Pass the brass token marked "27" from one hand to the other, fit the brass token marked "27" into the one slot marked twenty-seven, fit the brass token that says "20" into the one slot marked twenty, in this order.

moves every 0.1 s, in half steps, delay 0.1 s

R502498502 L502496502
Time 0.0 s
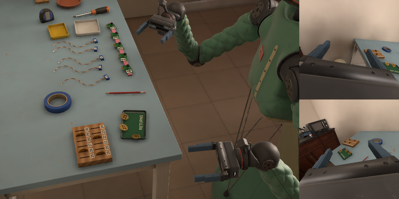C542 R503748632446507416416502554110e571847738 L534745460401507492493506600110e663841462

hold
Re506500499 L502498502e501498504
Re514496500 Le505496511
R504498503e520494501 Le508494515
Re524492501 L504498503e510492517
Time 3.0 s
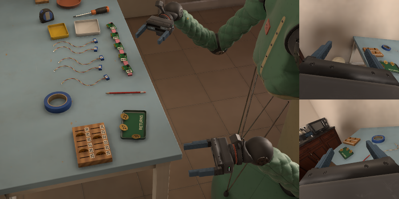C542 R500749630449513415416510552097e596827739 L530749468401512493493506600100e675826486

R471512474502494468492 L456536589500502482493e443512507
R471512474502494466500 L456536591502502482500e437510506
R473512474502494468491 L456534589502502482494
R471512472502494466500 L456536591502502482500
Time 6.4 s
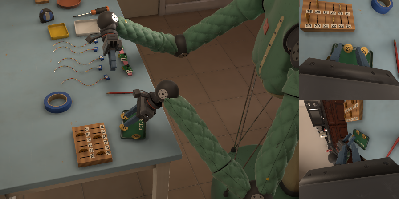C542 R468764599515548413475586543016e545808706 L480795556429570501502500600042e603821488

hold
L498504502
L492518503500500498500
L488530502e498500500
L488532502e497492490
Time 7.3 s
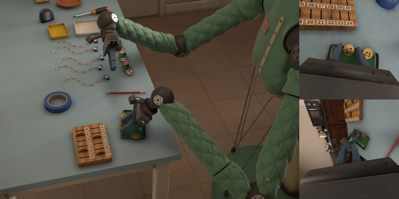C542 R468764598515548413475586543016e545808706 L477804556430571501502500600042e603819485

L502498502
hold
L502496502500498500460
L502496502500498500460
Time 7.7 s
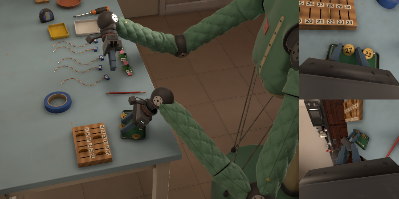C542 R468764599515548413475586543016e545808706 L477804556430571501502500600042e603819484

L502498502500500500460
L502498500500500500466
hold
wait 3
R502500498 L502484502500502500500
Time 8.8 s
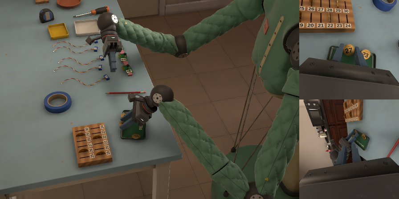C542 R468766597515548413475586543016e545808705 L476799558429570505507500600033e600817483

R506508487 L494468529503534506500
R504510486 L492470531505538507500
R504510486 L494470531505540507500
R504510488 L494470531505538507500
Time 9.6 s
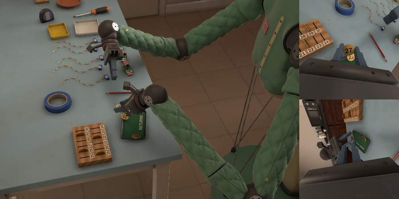C542 R469771590515548413475586543016e547810702 L472787570437563546558497582032e595806473

R506508489 L496470530505538507500
R506508489 L496470528505538507500
R504508486 L496470528505536507500
R503508490 L499476524503530504500
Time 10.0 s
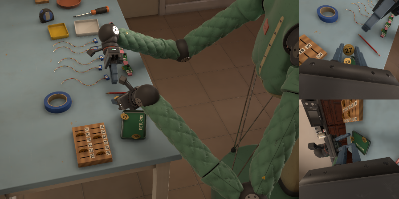C542 R469773587515548413475587543016e547811701 L471781576450558564578499562032e589801471

R503504494 L500482518501524504500
R502500498 L501488510
hold
hold
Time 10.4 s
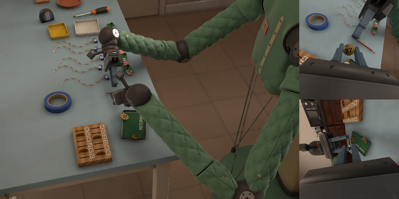C542 R469775586515548413475586543016e548812700 L470779579458556571586500551032e586799472

hold
R503500492506500503500e492496485 L502498502
R504506482509500505500
R507508475510500503500
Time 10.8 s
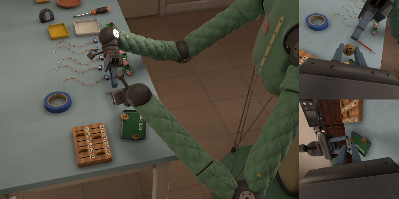C542 R470776584514551415473584546016e547811698 L471779579458556571586500551032e586800472

R507510477508500503500
R504508482
R504506488502500500500
R503504492
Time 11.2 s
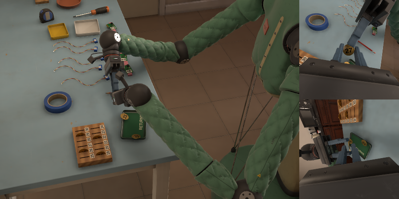C542 R470778580513554417472582549016e546811697 L471779579458556571586500551032e586800472

hold
hold
R504496503500500500484
hold
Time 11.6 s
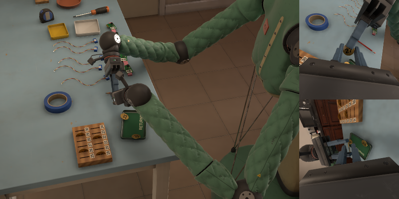C542 R470778579514555417472582550012e545811696 L471779579458556571586500551032e586800472

hold
R502498502 L502496502500502500500
hold
hold
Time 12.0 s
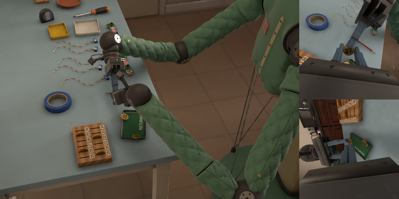C542 R470778579513555417473582550001e546811696 L470779579458556571586500551032e586800472

L504496503500500500518
hold
hold
hold
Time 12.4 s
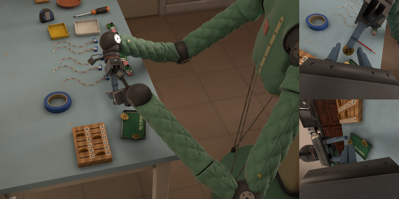C542 R470779579514555417473582550001e546811696 L471779579457556571586500551050e586800472

R500496502500500502500 L502496500
R496494499503502504500 L512488485500500498500
R491492493509504507500 L523480467501500494497
R484494472517506510500 L531480448504496486500
R474500452522510515500 L535488436505492478500
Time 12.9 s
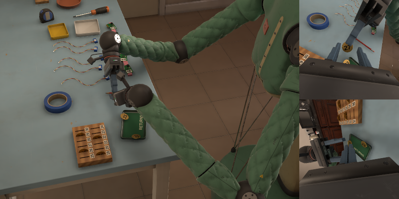C542 R469778577510559420470579554001e542807695 L473776574459557571586497552047e590797466

R470506438526512520500 L536500428506488471497
R470508434528512520500e457458446 L535508430507486465494e532484468
R471508432530514520500e458456438 L535508432507486463500e532484470
R471508432530514520500 L535510432507486465500e532480468
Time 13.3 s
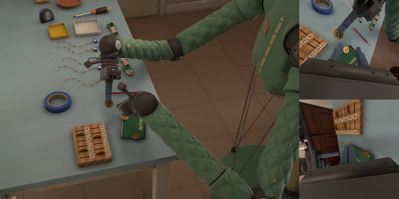C542 R462780563495574433466562571001e533798685 L481777558466562571577475559041e599792458

R468506433527514522500 L537510430505486464500e534478468
R469506431527512522500 L537508430505486464495
R471506432530512520500 L537508432507488465500
R471506432530514520500 L535510430507486463497
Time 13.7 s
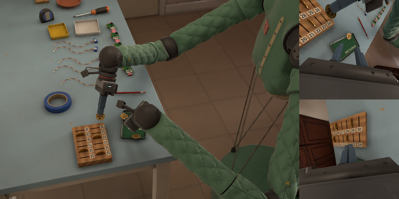C542 R455783548478584451466540585001e525787672 L488780543476566571561454565036e608786449

R469504431529514522500 L535510430507486463500
R470504436527512522500 L533506436506488467500
R473508442528512520500 L529504447506490472500
R476512452526512518500e477428430 L521504462503492478500
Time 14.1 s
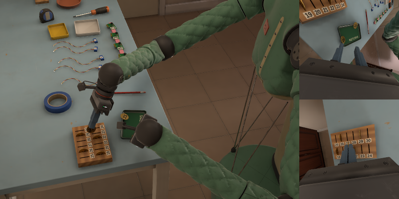C542 R448785533461588473470516594001e520775655 L495782528486567573540437566033e616780443

R482516469518510514500e478434455 L513500481
R485516490511506509500e487458474
R494510499505502505500e494476481 L501496504500500500500
R500502500e494478487
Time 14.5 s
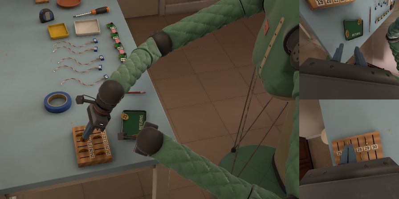C542 R444789527452587487475501597001e516765651 L497783524489568573534433567033e618779442

hold
R504498503500500500500 L504496501
hold
R502496502
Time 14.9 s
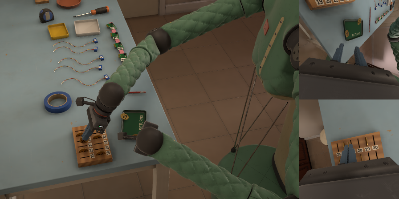C542 R444790527451586487475500597001e515763651 L497783524489567573534433567033e618778442

hold
L502498502
L502498502
L502498502
hold
L502498502
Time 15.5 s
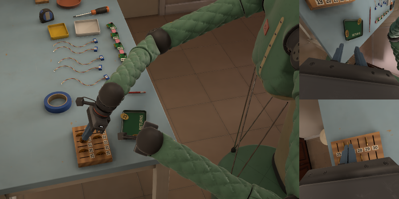C542 R444790527451586487475500597001e515763651 L497783524489567573534433566033e618779442

hold
hold
R495506505 L502496502
R489514507
R489516507
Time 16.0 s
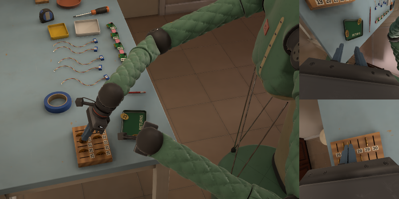C542 R443791527451587487475500597001e515763651 L497783524489567573534433566033e618779442

R494510503
R498508502
R502504502
R504504503
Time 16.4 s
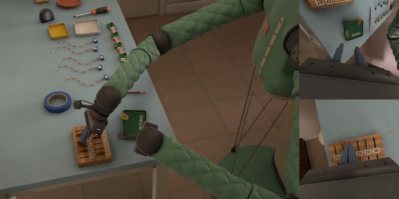C542 R441794528451587487475500597001e516764651 L497783524489567573534433566033e618779442

R502502502
R502504502
R502504502
hold
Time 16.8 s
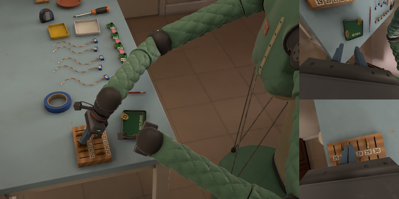C542 R441796528451587487475500597001e516765651 L497783524489567573534433566033e618779442

hold
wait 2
R502500502
R502506502
R502510502
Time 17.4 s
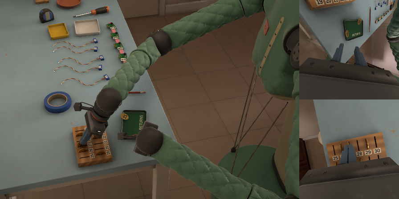C542 R441797528451587487475500597001e516766651 L497783524489567573534433566033e618779442

R502508502
R504506501
R504502501
R502500502
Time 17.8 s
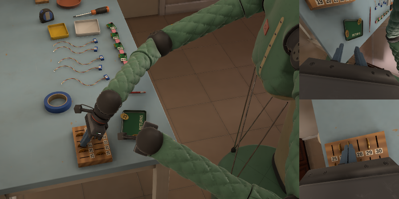C542 R441799528451586487475500597001e516767651 L497783524489567573534433566033e618779442

R502498502500500500512
hold
hold
hold
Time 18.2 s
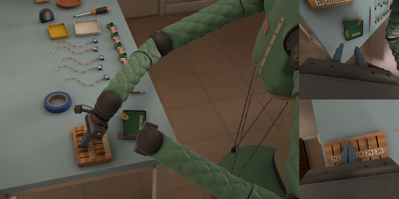C542 R441799528451586487475500597011e516767651 L497783524489567573534433567033e618779442

hold
hold
hold
R509478505 L497502510501498494500
R519458513500500500504 L491510519502494486500
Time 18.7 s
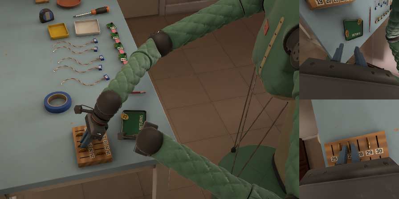C542 R441799528452587488475500597013e517767651 L497783524489567573533433567033e618779442

R522446531 L486518530503492478500
R526444550500500500511 L483524536503490474500
R525452570 L483526540506488472500
R526458582500500500506 L483524536506488472500
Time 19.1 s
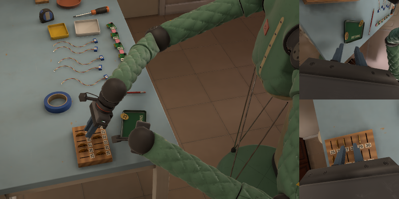C542 R447788537451586487475500597024e514765662 L493789531497566575514426566033e609783447

R525462588 L486520530503492478500
R525462588500502498507e499508566 L489512521502494486500
R525464588e503510567 L496506512501496492500
R523466586502500500503 L499500504501498496500
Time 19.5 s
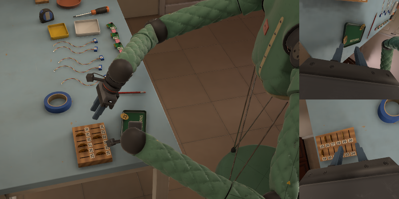C542 R452780556451586487476501597037e513766679 L491793536501565576502424565033e605786450

R519472569
R515478552 L502498502
R508486531
R502494512
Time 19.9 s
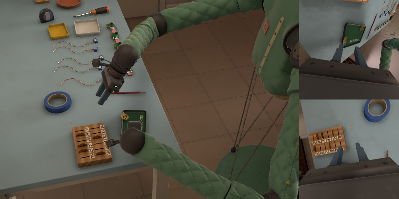C542 R455776567451586488475500597040e514766690 L490793536501564576501424564033e605786450

hold
hold
hold
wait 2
L504494501
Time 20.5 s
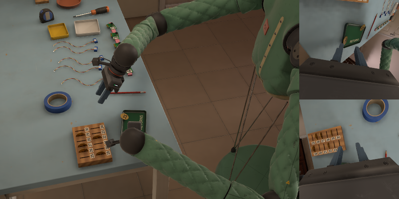C542 R455776567451587488476500597040e514766690 L490793536501564576501424564033e605786450

hold
hold
hold
L501510510
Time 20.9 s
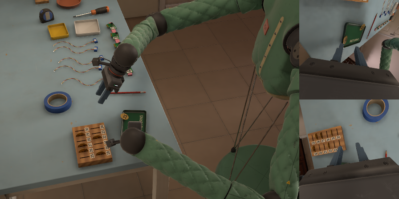C542 R455776567451587488475500597040e514766690 L491793536501564576501424564033e605786450

L501524520
L502532529
L502532531
L503524527
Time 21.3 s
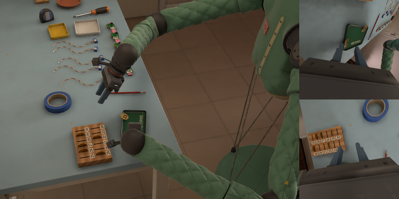C542 R455776567451587488476500597040e514766690 L491799541502564576501424564033e605789453

L501514520e489522521
L502506512
hold
hold
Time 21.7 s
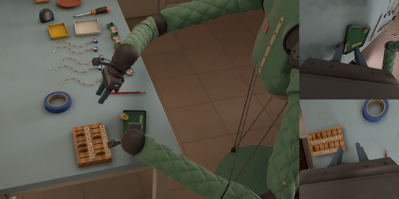C542 R455776567451587488476500597040e514766690 L491802543501564576501424564033e605791454

L502496502500500500466
hold
hold
hold
hold
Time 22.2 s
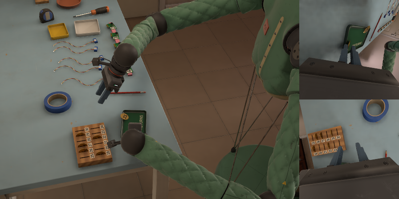C542 R455776567451587488476500597040e514766690 L491802544502564576501424564001e604791454

hold
hold
hold
L500484502
L496470499496498501500
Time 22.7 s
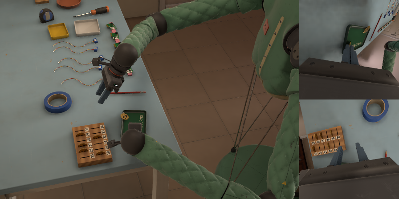C542 R455776567451587488476500597040e514766690 L491801544502564576501424564001e604791454

L489460494487494504500
L483458492481492508500
L475460489474488511500
L470468486468486512500
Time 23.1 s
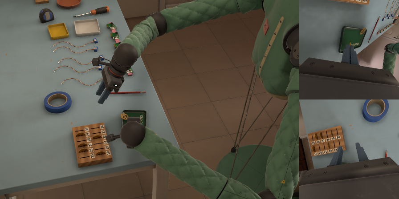C542 R455776567451587488476500597040e514766690 L487794542496572569501431572001e600785452

L466476483468484514500
L466484483468484514500
L466488481468484514500
L466488483466484514500
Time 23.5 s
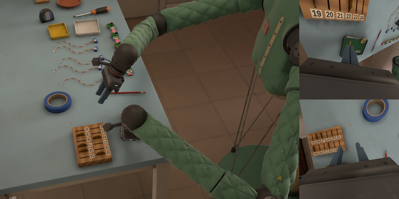C542 R455776567451587488476500597040e514766690 L481790539483584552498447585001e596780451

L466486481466484514500
L466486481468484512500
L466488481468484512500
L468488484468484514500
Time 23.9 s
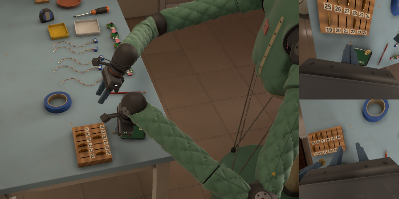C542 R455776567451587488476500597040e514766690 L473788534470591528491468594001e589775451

L468484482466484514500
L468484482466484514500
L468492482468486512500
L472500484470486512500
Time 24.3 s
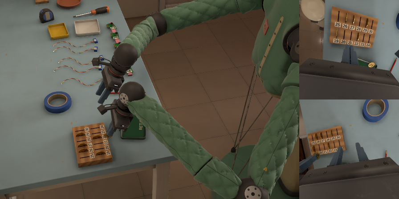C542 R455776567451587488476500597040e514766690 L465786529458591498481493598001e580772454

L481508487477488509500
L489512492483492506500
L496510497
L500502500496498501500
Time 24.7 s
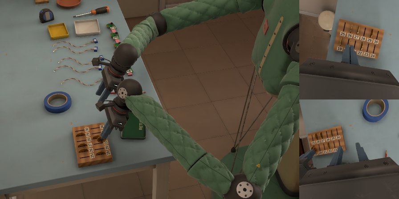C542 R455776567451587488476500597040e514766690 L460788527454587481474507596001e578772456

L502500500498500502500
hold
L502496502
hold
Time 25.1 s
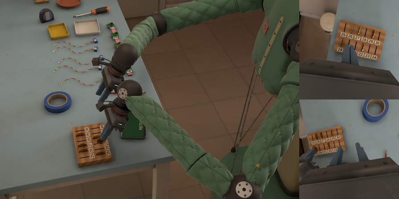C542 R455776567451587488476500597040e514766690 L460789526454586480474508596001e578772456

L500498502
L494506497
L491514495
L493514495500498500500
L496512497
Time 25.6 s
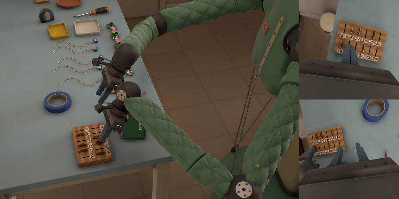C542 R455776567451587488476500597040e514766690 L459791525454586480473508596001e578773457

L500506500
L502504502
L502504502
L502504502
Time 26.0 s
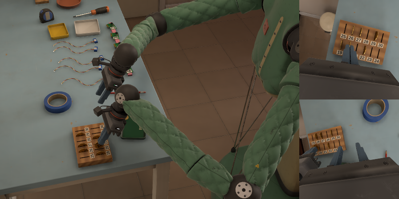C542 R455776567451587488476500597040e514766690 L458793525454586480473507596001e578773457

L502504502
L502504502
hold
hold
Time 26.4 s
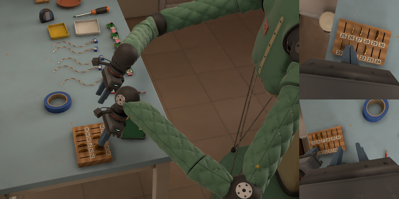C542 R455776567451587488476500597040e514766690 L458795525454586480473507596001e578774457

hold
L502500500
L502506500
L502510502
L502508502
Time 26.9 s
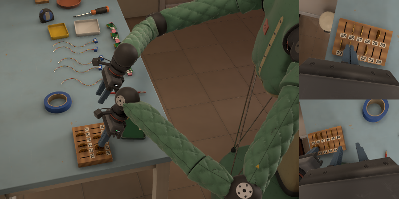C542 R455776567451587488476500597040e514766690 L458797525454586480473507596001e579774457

L502506502
L502502502
L502500502
L502498502500500500512
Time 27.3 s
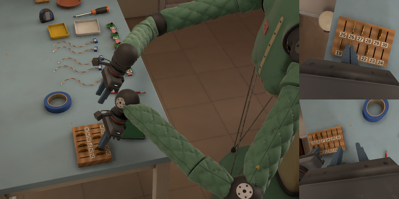C542 R455776567451587488476500597040e514766690 L458799525454586480473507596001e579775457

hold
hold
hold
hold
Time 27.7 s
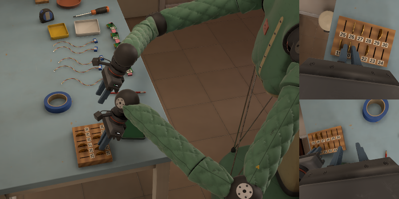C542 R455776567451587488476500597040e514766690 L458799525454587480473507596013e579775457

hold
L509478505
L519456509500500500508
L530438514
L542428520500500500513
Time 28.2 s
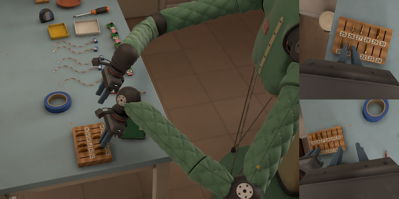C542 R455776567451587488476500597040e514766690 L460795526454587480473507596020e579774457

L552426521
L553432523500500500507
L546442520
L534458515
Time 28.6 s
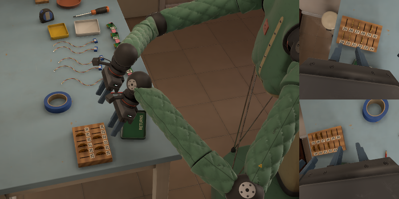C542 R455776567451587488476500597040e514766690 L471778530453586480473507596040e579769454

L519476511
hold
hold
hold
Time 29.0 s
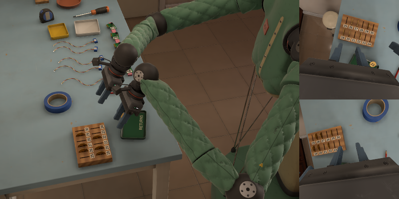C542 R455776567451587488476500597040e514766690 L474775532453586481473507596040e579768454

hold
L504496503
hold
hold
hold
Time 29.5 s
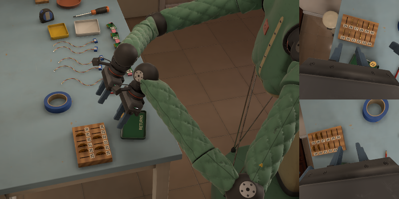C542 R455776567451587488476500597040e514766690 L474775532454586481473507596040e579768454

hold
hold
hold
hold
